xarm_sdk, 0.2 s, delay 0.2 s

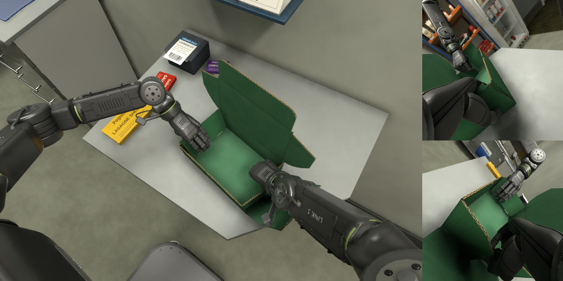R 504 -83 33, 19 -4 -98, 21 98 0, 0, tips 6 26 92, 17 37 90, 6 38 50, -8 36 44, -18 35 43. L 484 156 30, 7 -8 -99, 9 99 -8, 32, tips 14 -32 102, 18 -72 106, 4 -81 106, -11 -88 103, -23 -85 87. Base. Camera 267 -164 751, 32 34 -89, 61 -79 -8
right.set_servo_cartesian([503.8, -83.3, 33.0, -179.9, 11.2, 168.0])
right.set_gripper_position(0)
right.move_thumb(6.4, 26.2, 92.3)
right.move_index(17.0, 37.1, 89.7)
right.move_middle(5.7, 38.3, 50.0)
right.move_ring(-8.4, 36.1, 44.3)
right.move_little(-18.3, 34.7, 42.5)
left.set_servo_cartesian([483.8, 155.8, 29.5, -175.7, 4.2, 175.1])
left.set_gripper_position(341)
left.move_thumb(13.7, -31.5, 102.4)
left.move_index(17.8, -72.3, 105.7)
left.move_middle(3.6, -80.7, 105.6)
left.move_ring(-10.7, -87.6, 102.7)
left.move_little(-22.9, -84.9, 87.4)
base.move(0.0, 0.0, 0.0)

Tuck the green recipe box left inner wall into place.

right.set_servo_cartesian([501.0, -81.5, 18.6, -180.9, 9.1, 168.0])
right.move_thumb(17.3, 52.2, 73.9)
right.move_index(20.6, 23.0, 74.7)
right.move_middle(5.5, 37.7, 52.6)
right.move_ring(-9.0, 36.0, 46.7)
right.move_little(-17.8, 34.7, 42.7)
left.set_servo_cartesian([488.5, 148.6, 26.6, -175.0, 9.2, 173.8])
left.set_gripper_position(41)
left.move_thumb(18.1, -65.0, 83.8)
left.move_index(17.6, -49.3, 101.8)
left.move_middle(3.4, -66.6, 104.2)
left.move_ring(-10.6, -81.5, 102.9)
left.move_little(-23.5, -71.9, 92.2)
base.move(0.0, 0.1, 0.0)
